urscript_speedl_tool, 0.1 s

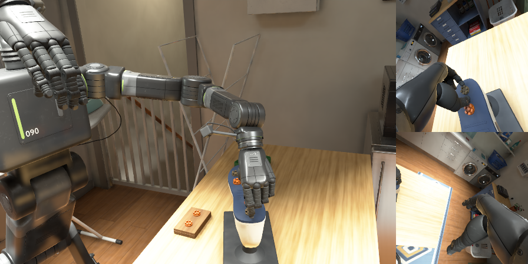R -230 121 526, 0 100 0, 78 0 -62, 96, tips 15 -12 123, 21 106 124, 4 106 125, -13 107 122, -28 104 102. L 94 462 696, 0 100 1, -5 -1 100, 15, tips 14 -26 124, 15 -67 125, 7 -44 73, -10 -40 65, -21 -39 59. Base. Camera 1480, -2 35 94, 100 6 0

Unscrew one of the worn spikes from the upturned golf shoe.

speedl(in_tool([0.000, 0.000, 0.000, 0.00, 0.00, 0.00]), a=5) # right
rq_move(0) # right
set_thumb([0.000, 0.000, 0.000]) # right
set_index([0.000, 0.000, 0.000]) # right
set_middle([0.000, 0.000, 0.000]) # right
set_ring([0.000, 0.000, 0.000]) # right
set_little([0.000, 0.000, 0.000]) # right
speedl(in_tool([-0.011, -0.002, -0.005, 0.07, -0.03, 1.58]), a=5) # left
rq_move(218) # left
set_thumb([0.009, -0.015, 0.000]) # left
set_index([0.001, 0.013, 0.007]) # left
set_middle([0.000, 0.011, 0.006]) # left
set_ring([0.000, 0.000, 0.009]) # left
set_little([-0.001, 0.006, 0.017]) # left
set_base([0.000, 0.000, 0.00])
